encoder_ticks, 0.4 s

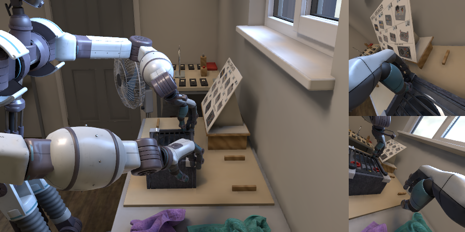R joints 88 76 -99 113 129 -11 -55, 631 -267 1036, 32 35 -88, 59 66 47, 36, tips 21 29 153, 34 86 155, 9 86 154. L joints 91 40 -97 115 48 -107 127, 631 163 1006, 2 3 -100, -59 -80 -3, 28, tips 22 -33 153, 34 -82 155, 9 -82 154. Torso joints 552. Base. Camera 607 -1193 1588, -2 93 -37, 100 1 -3
3044,2914,925,3331,3520,1926,1425,36,21,29,153,34,86,155,9,86,154,3086,2501,949,3352,2589,836,3497,28,22,-33,153,34,-82,155,9,-82,154,552,0,0,2048

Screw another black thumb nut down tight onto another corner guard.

3043,2914,925,3330,3521,1926,1424,36,21,29,153,34,87,155,9,87,155,3087,2501,949,3352,2590,836,3496,21,22,-39,153,34,-78,154,10,-78,154,552,0,0,2048
